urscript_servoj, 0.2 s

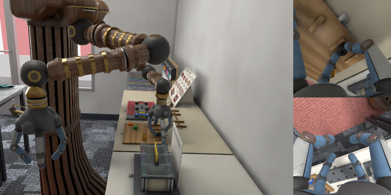R joints 37 87 103 122 100 81 0, 48 -721 198, 0 0 -100, 94 34 0, 60, tips 0 -40 179, 40 0 179, 0 40 179, -40 0 179. L joints 10 51 -90 98 -129 95 91, 499 -153 38, 0 0 -100, 100 9 0, 24, tips 0 22 178, 133 0 168, 1 -22 178, -136 0 166. Torso joints 463. Base. Camera 349 -1459 644, 5 96 -29, 100 -3 5
servoj([0.6471, 1.5132, 1.7967, 2.1301, 1.7443, 1.4152, -0.0069]) # right
rq_move(177) # right
set_thumb([0.000, -0.040, 0.179]) # right
set_index([0.040, 0.000, 0.179]) # right
set_middle([0.000, 0.040, 0.179]) # right
set_ring([-0.040, 0.000, 0.179]) # right
servoj([0.1763, 0.8976, -1.5666, 1.7075, -2.2456, 1.6517, 1.5922]) # left
rq_move(224) # left
set_thumb([0.000, 0.022, 0.178]) # left
set_index([0.133, 0.000, 0.168]) # left
set_middle([0.001, -0.022, 0.178]) # left
set_ring([-0.136, 0.000, 0.166]) # left
set_torso([0.463])
set_base([0.000, 0.000, 0.0000])

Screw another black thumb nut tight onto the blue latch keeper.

set_thumb([0.000, -0.039, 0.179]) # right
servoj([0.1749, 0.9060, -1.5581, 1.7203, -2.2356, 1.6653, 1.5995]) # left
rq_move(243) # left
set_thumb([0.000, 0.015, 0.176]) # left
set_index([0.125, 0.000, 0.173]) # left
set_middle([-0.001, -0.012, 0.173]) # left
set_ring([-0.128, 0.000, 0.171]) # left
set_base([0.000, 0.000, 0.0002])
